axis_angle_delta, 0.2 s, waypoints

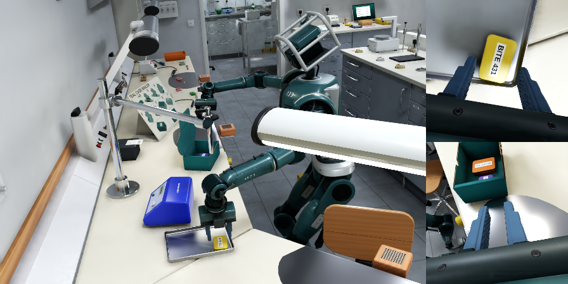R 539 -233 1015, 13 84 -53, 99 -15 1, 20. L 417 647 926, 2 -21 -98, -98 -18 2, 55. Base. Camera 299 1735 1715, 9 -92 -39, -99 -7 -8

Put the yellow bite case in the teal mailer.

right position: -0.1 0.0 0.0; rotation: 0.66 -0.46 0.59 0.1
left position: 0.2 0.1 0.0; rotation: 0.80 -0.47 -0.37 0.7
base: 0.0 0.0 0.0
